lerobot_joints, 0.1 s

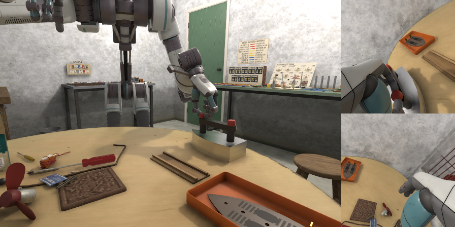R joints 82 58 -52 131 -126 93 -119, 613 -213 422, 0 0 -100, 100 0 0, 119, tips 21 -14 152, 30 130 154, 6 130 155. L joints 15 20 -8 128 -2 -89 35, 541 261 116, -1 1 -100, -94 -34 0, 10, tips 24 -36 133, 27 -78 134, 9 -54 85. Torso joints 503. Base. Camera 1236 -54 291, -95 25 -21, 25 97 0
{"right_j1.pos": 81.7, "right_j2.pos": 58.3, "right_j3.pos": -52.2, "right_j4.pos": 130.9, "right_j5.pos": -126.3, "right_j6.pos": 92.6, "right_j7.pos": -119.4, "right_grip.pos": 100, "right_thumb_x.pos": 21.3, "right_thumb_y.pos": -13.6, "right_thumb_z.pos": 151.9, "right_index_x.pos": 30.0, "right_index_y.pos": 129.6, "right_index_z.pos": 153.6, "right_middle_x.pos": 5.7, "right_middle_y.pos": 130.3, "right_middle_z.pos": 154.5, "left_j1.pos": 14.6, "left_j2.pos": 20.2, "left_j3.pos": -7.8, "left_j4.pos": 128.4, "left_j5.pos": -1.8, "left_j6.pos": -89.3, "left_j7.pos": 34.7, "left_grip.pos": 8, "left_thumb_x.pos": 24.3, "left_thumb_y.pos": -35.7, "left_thumb_z.pos": 132.9, "left_index_x.pos": 26.6, "left_index_y.pos": -78.2, "left_index_z.pos": 134.3, "left_middle_x.pos": 9.0, "left_middle_y.pos": -54.1, "left_middle_z.pos": 85.2, "t1.pos": 502.6, "forward.pos": 0.0, "left.pos": 0.0, "turn_left.pos": 0.0}

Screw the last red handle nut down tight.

{"right_j1.pos": 81.6, "right_j2.pos": 58.4, "right_j3.pos": -52.2, "right_j4.pos": 130.8, "right_j5.pos": -126.3, "right_j6.pos": 92.5, "right_j7.pos": -119.6, "right_grip.pos": 100, "right_thumb_x.pos": 21.2, "right_thumb_y.pos": -13.5, "right_thumb_z.pos": 151.9, "right_index_x.pos": 30.0, "right_index_y.pos": 129.5, "right_index_z.pos": 153.6, "right_middle_x.pos": 5.7, "right_middle_y.pos": 130.2, "right_middle_z.pos": 154.5, "left_j1.pos": 14.4, "left_j2.pos": 31.0, "left_j3.pos": -6.8, "left_j4.pos": 126.6, "left_j5.pos": 21.6, "left_j6.pos": -77.8, "left_j7.pos": 16.7, "left_grip.pos": 0, "left_thumb_x.pos": 24.5, "left_thumb_y.pos": -41.1, "left_thumb_z.pos": 131.1, "left_index_x.pos": 26.6, "left_index_y.pos": -73.7, "left_index_z.pos": 133.2, "left_middle_x.pos": 9.0, "left_middle_y.pos": -54.2, "left_middle_z.pos": 81.2, "t1.pos": 502.7, "forward.pos": -0.1, "left.pos": 0.1, "turn_left.pos": 0.0}
